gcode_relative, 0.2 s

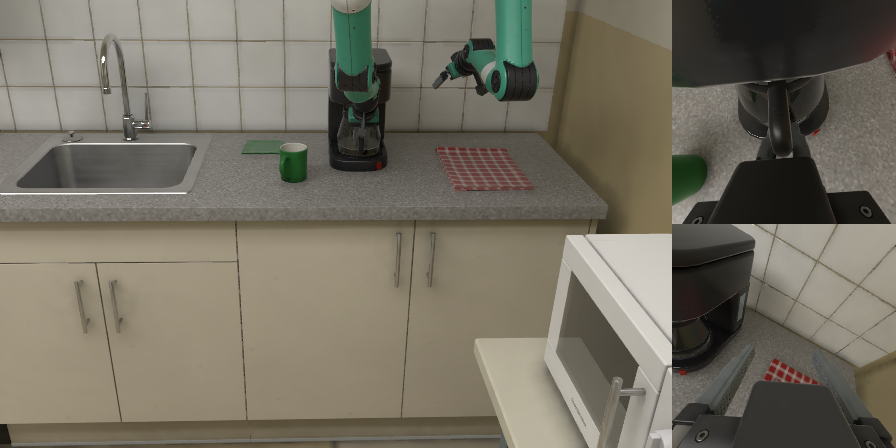R 304 -311 1183, 81 -30 -50, -16 -94 29, 80. L 396 -76 1002, 51 -25 -82, -45 -89 0, 17. Base. Camera -1212 885 1644, 79 -43 -44, -48 -88 1

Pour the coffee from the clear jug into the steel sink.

T2 G91 G1 X-26.9 Y12.9 Z1.6 A-0.4 B-0.3 C-0.3 S0.0
